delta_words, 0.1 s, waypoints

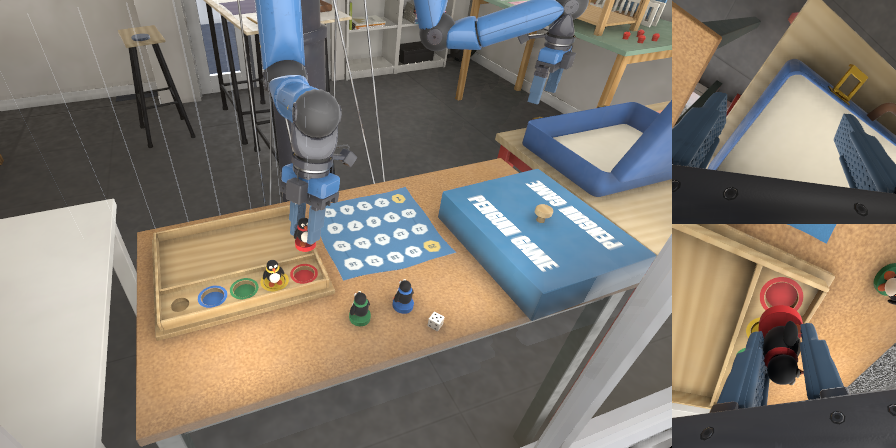R -58 528 616, -12 98 -15, 80 0 -60, 30. L 564 485 1145, 0 100 0, 70 0 71, 94. Base. Camera 655, 0 64 77, 100 0 0

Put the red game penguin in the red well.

R left 1 tipaway 0 close 30 L right 0 B500501501
